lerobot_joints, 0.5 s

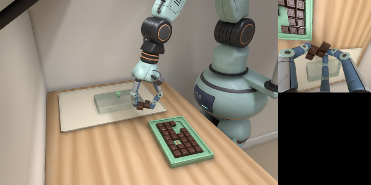R joints -12 20 124 -4 17 42, 443 94 101, 24 5 -97, 87 -45 19, 34, tips 0 -49 147, 10 8 148, -10 8 148. Torso joints 310. Base. Camera 670 684 484, -32 -82 -48, -94 35 2
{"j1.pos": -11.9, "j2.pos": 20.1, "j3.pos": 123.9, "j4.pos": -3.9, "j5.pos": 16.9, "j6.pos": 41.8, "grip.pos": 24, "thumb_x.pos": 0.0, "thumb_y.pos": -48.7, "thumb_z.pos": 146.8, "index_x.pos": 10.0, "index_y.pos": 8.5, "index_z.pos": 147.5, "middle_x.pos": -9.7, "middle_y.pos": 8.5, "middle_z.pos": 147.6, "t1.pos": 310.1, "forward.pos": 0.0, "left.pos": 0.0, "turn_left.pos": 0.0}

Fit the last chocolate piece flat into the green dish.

{"j1.pos": -26.5, "j2.pos": 22.6, "j3.pos": 128.0, "j4.pos": -7.9, "j5.pos": 22.1, "j6.pos": 38.9, "grip.pos": 13, "thumb_x.pos": 0.0, "thumb_y.pos": -34.0, "thumb_z.pos": 144.9, "index_x.pos": 7.2, "index_y.pos": -1.0, "index_z.pos": 144.4, "middle_x.pos": -7.1, "middle_y.pos": -1.0, "middle_z.pos": 144.7, "t1.pos": 310.1, "forward.pos": -0.2, "left.pos": 0.0, "turn_left.pos": 0.0}
